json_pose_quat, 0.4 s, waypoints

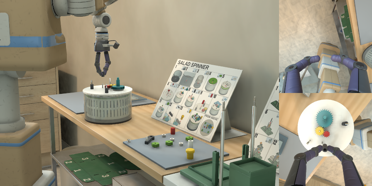R 484 -242 213, -4 0 -100, -93 38 4, 9, tips 0 -15 146, 0 11 147. L 479 175 252, -1 1 -100, 32 -95 -2, 26, tips 0 22 130, 0 -21 130. Base. Camera -1309 -672 500, 97 14 -21, 14 -99 -1
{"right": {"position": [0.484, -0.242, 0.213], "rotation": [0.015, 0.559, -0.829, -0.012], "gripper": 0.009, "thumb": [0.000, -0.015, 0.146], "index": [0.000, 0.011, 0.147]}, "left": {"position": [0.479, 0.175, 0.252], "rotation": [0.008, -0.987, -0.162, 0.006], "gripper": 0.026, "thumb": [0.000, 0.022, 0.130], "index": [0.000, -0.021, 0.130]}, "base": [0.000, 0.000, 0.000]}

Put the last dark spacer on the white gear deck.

{"right": {"position": [0.486, -0.240, 0.212], "rotation": [0.017, 0.559, -0.829, -0.011], "gripper": 0.000, "thumb": [0.000, -0.009, 0.143], "index": [0.000, 0.001, 0.143]}, "left": {"position": [0.481, 0.177, 0.251], "rotation": [0.008, -0.987, -0.162, 0.007], "gripper": 0.027}, "base": [0.059, 0.052, -0.133]}
